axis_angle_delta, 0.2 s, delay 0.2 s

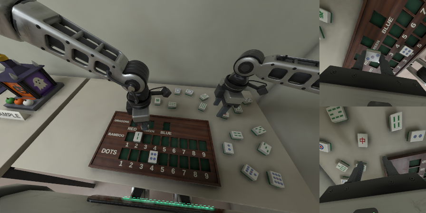R 431 -224 75, 0 0 -100, -100 4 0, 56. L 331 84 80, 1 0 -100, -98 -20 -1, 39. Base. Head 5 50. Camera 116 7 440, 64 5 -77, 9 -100 0

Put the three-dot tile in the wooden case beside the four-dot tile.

right position: 3.7 -9.1 -0.2; rotation: -0.99 -0.13 -0.05 0.2
left position: -7.2 -0.4 -0.1; rotation: -0.01 0.03 -1.00 8.5; gripper: 3.0
base: 0.0 0.0 0.0
head: 0.0 -0.1
